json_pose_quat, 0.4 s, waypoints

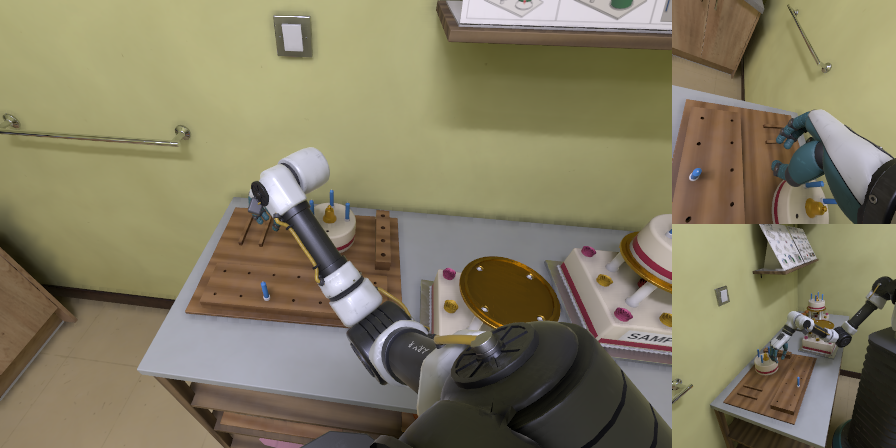R 567 -298 196, 8 -1 -100, 98 17 8, 26, tips 15 26 124, 24 68 126, 6 67 125, -10 40 66, -21 39 59. Base. Head -41 44. Camera 54 -58 717, 54 -47 -70, -66 -76 0
{"arm": {"position": [0.567, -0.298, 0.196], "rotation": [0.032, 0.645, 0.763, 0.023], "gripper": 0.026, "thumb": [0.015, 0.026, 0.124], "index": [0.024, 0.068, 0.126], "middle": [0.006, 0.067, 0.125], "ring": [-0.010, 0.040, 0.066], "little": [-0.021, 0.039, 0.059]}, "base": [0.000, 0.000, 0.000], "head": [-0.715, 0.766]}

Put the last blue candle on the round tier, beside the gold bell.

{"arm": {"position": [0.497, -0.221, 0.116], "rotation": [0.017, 0.523, 0.851, 0.033], "thumb": [0.015, 0.027, 0.124]}, "head": [-0.714, 0.766]}
